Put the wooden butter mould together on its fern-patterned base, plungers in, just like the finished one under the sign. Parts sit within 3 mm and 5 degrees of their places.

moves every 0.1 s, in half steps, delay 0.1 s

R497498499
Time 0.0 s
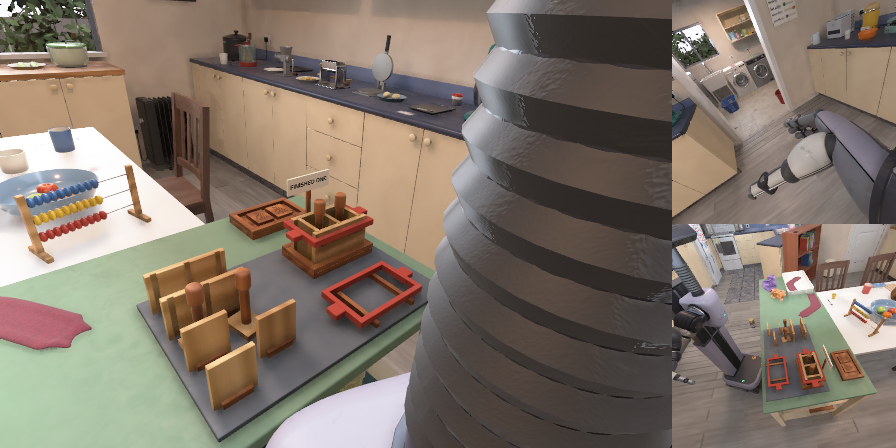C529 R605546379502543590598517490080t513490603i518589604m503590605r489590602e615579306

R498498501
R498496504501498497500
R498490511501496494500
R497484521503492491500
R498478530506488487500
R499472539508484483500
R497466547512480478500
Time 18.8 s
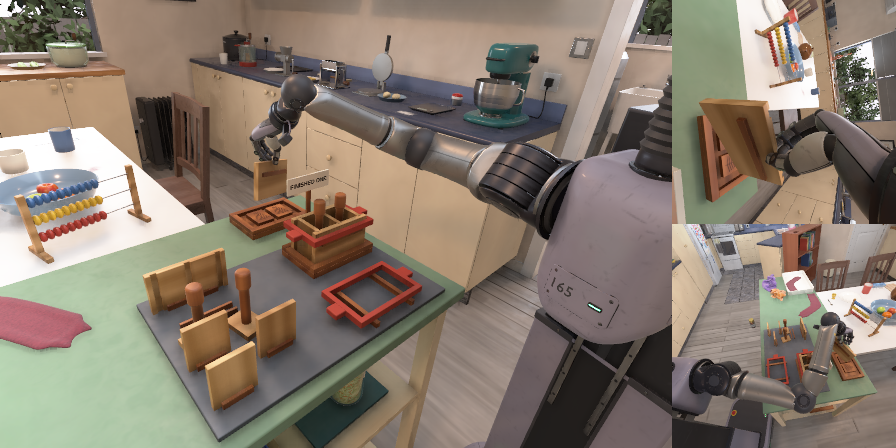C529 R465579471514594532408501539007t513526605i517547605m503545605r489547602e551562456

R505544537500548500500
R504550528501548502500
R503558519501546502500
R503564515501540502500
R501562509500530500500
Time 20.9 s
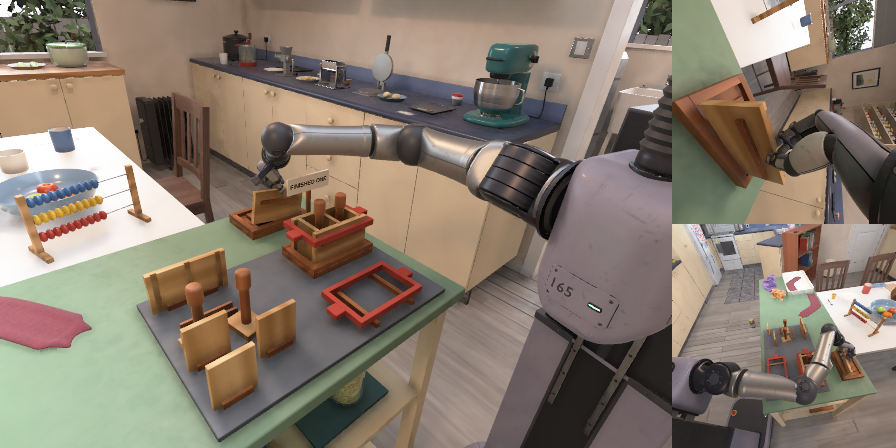C529 R468600479530590531434496575008t513526605i517547605m503546605r489547602e546560454

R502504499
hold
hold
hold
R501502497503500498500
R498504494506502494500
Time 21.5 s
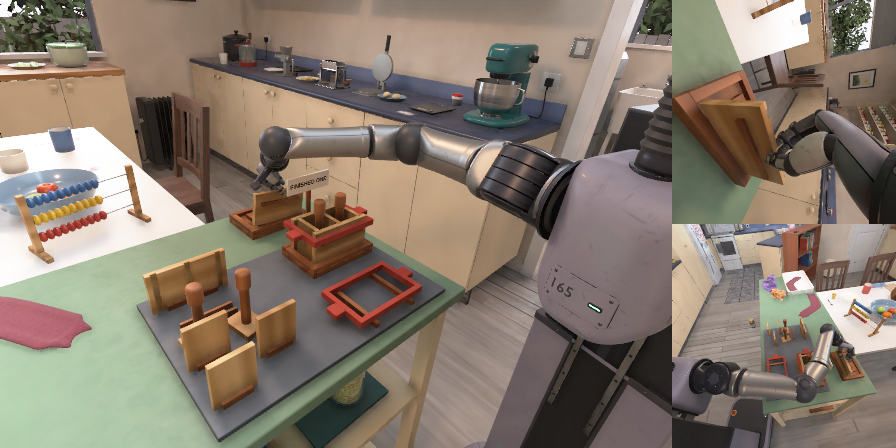C529 R468601479532589533434496575008t513526605i517547605m503546605r489547602e545559454

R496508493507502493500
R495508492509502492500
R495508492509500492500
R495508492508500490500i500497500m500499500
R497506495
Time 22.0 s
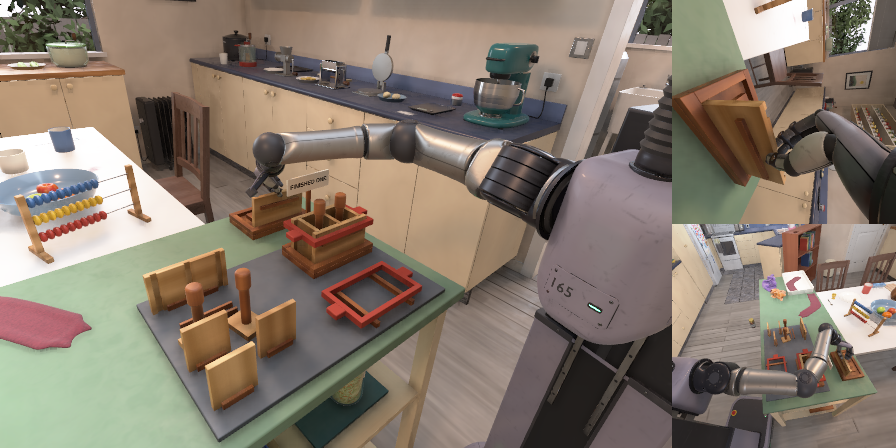C529 R467602477537585538434495575008t513526605i517547605m503546606r489547602e541557452

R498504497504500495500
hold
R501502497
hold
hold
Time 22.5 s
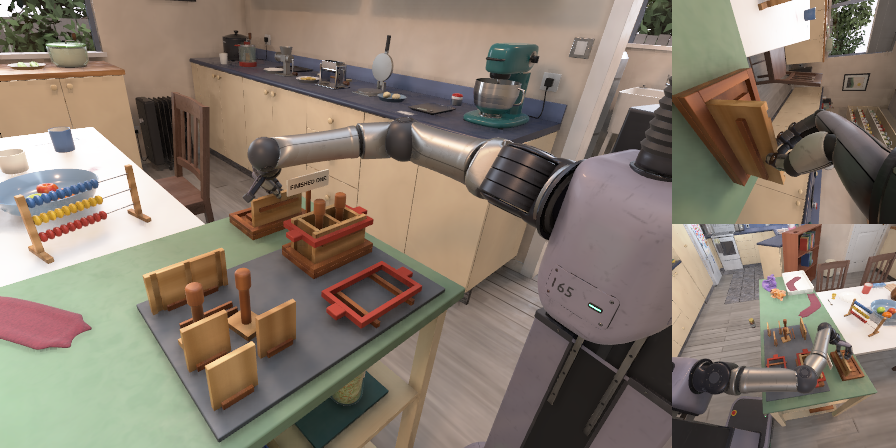C529 R466603477539583540434495575008t513526605i517547606m503546606r489547602e539556451

R502500499t500502499i500498499
R502496499t501500500i500499500m500499500
Rt500498500i500502500m500502500r500502500
Rt500497500i500503500m500504500r500503500
Rt500496500i500505500m500505500r500505500
Rt500493500i500511500m500511500r500508500
Ri500511500m500511500r500508500
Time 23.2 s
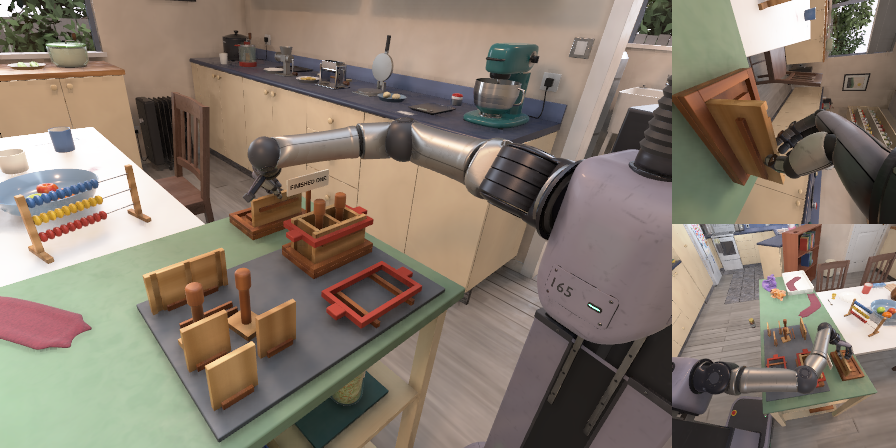C529 R466603477539583539434495575015t513522605i517551606m503550606r489551602e540556451

R502498499t500497500i500508499r500508500
Ri500503499
Rt500501500
R502494499
R502484499
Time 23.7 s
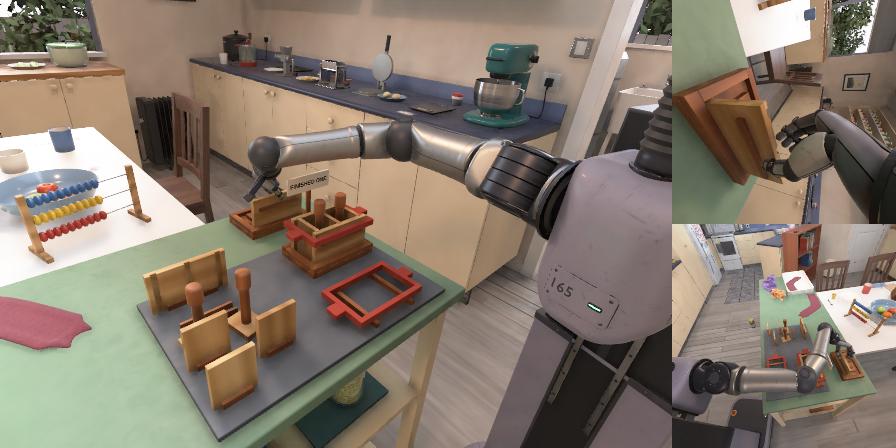C529 R466603477539583539434495575029t513518605i518560605m503560606r489560602e540557451

R499472491t500495500i500505500m500505500r500505500
R495458477499500503500
R488456460498500511500
R482464443495500522500r500502500
R478476433493498533500
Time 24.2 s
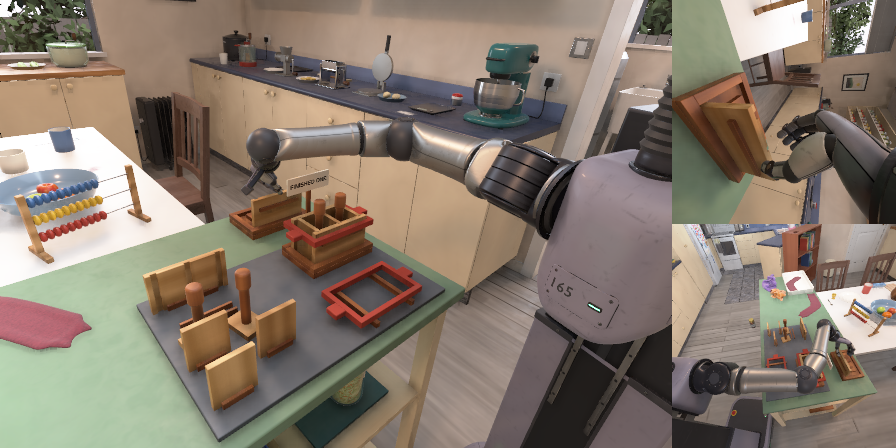C529 R465596473536585539434494575037t513514605i518565605m503564606r489564602e540556451

R476486427490498540500
R477490424488496544500
R476492423486496545500
R473494419485494543500
R471496416484494541500
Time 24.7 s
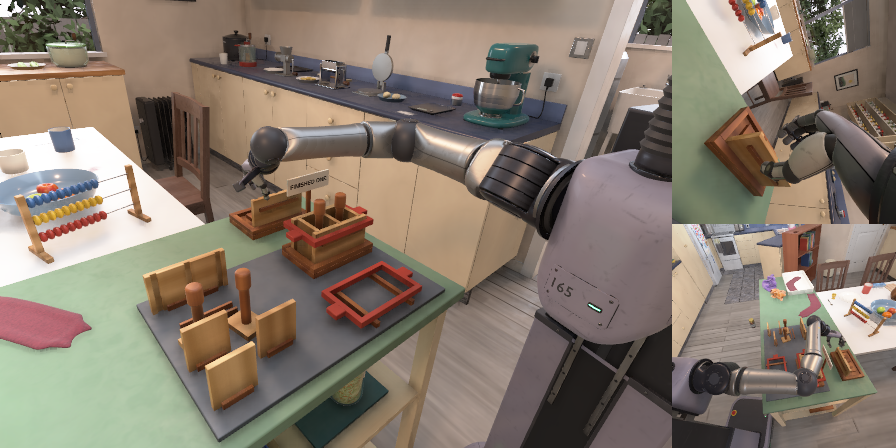C529 R459594458509594532437480575038t513514605i518565605m503565606r489565602e542557452

R468498408481492541500
R467498402478490539500
R462498395473488535500
R458498389468488528500
R455500384464488521500
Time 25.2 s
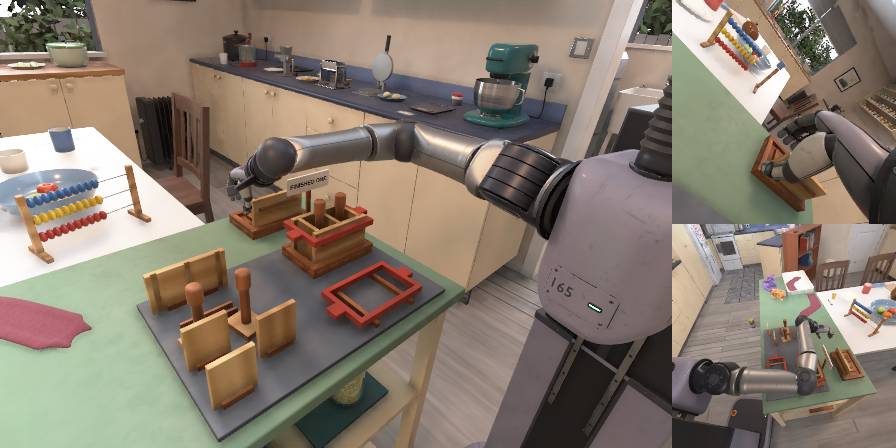C529 R452594440482597519439474575038t513514605i518565605m503565606r489565602e541557452

R454500382459488515500
R454502387457490507500
R456502393457492500500
R460504402460494497500
R466504415466496496500
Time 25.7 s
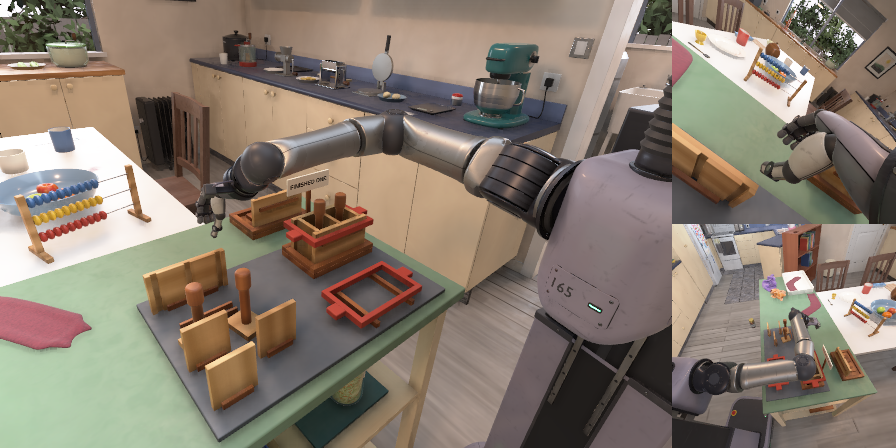C529 R441595413473595486435492575038t513514605i518565605m503565606r489565602e530549444

R472508432476498497500
R481512453
R490512471493500500500
R496510486
R501506494
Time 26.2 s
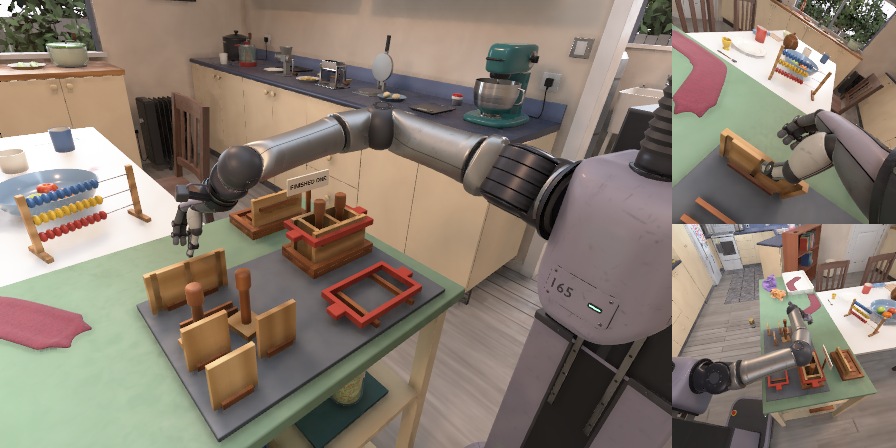C529 R436597401475593473434504575038t513514605i518565605m503565606r489565602e524547438

R502504499
hold
hold
hold
R503508501
